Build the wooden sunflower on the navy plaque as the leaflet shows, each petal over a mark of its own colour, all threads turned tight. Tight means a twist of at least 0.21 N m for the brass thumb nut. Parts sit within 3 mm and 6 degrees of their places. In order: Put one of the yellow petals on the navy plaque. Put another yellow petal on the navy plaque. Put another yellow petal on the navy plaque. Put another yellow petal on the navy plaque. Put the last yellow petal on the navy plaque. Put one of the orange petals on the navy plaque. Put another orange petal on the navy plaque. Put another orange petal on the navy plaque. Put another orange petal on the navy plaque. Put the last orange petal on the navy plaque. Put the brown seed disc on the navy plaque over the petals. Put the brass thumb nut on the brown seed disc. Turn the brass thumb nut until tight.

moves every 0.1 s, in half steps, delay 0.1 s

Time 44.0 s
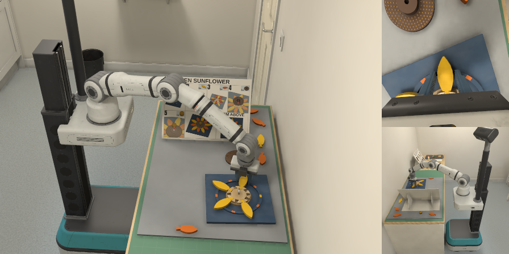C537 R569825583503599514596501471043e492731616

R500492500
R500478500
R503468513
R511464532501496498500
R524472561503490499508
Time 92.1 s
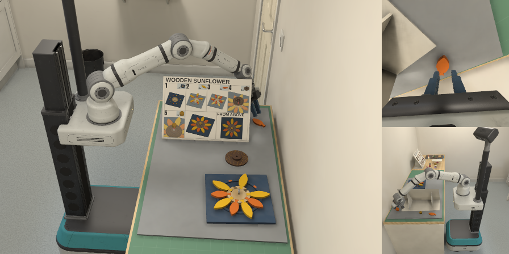C537 R596819697536587466562505578036e497723691

R504502482506524496500
R504510487506520496500
R502510492504512497500
hold
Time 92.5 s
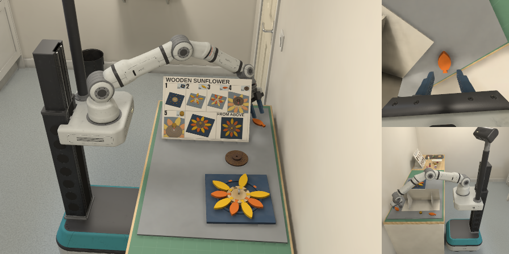C537 R597819694533587464573500568050e498726690

R500502500500502500500
hold
R500500500
R500506500
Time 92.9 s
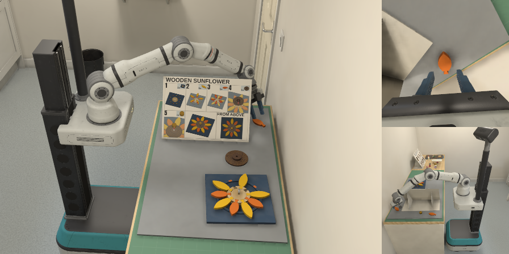C537 R597820694533587464574500567050e499726690

R500524500
R500540500
R500540500
R497530501
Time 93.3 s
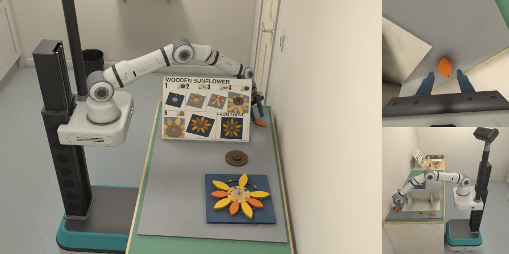C537 R597826694533587464574500567050e500731691

R497514501
R498504499502498501500
R500500500
R500498500500500500476
